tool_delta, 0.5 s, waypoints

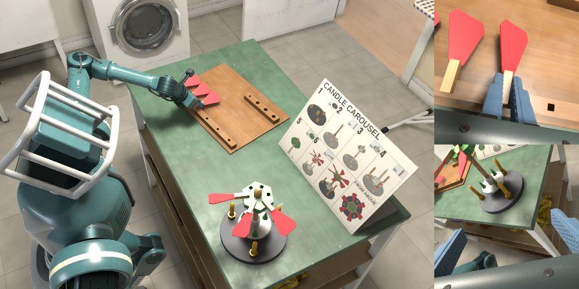R 13 965 296, 37 50 78, 76 31 -56, 110. L -71 1130 1137, 50 77 39, 61 0 -79, 11. Base. Camera 1180, 0 77 64, 100 0 0

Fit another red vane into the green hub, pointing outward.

R500500500 L525502469500500500489 B500500500
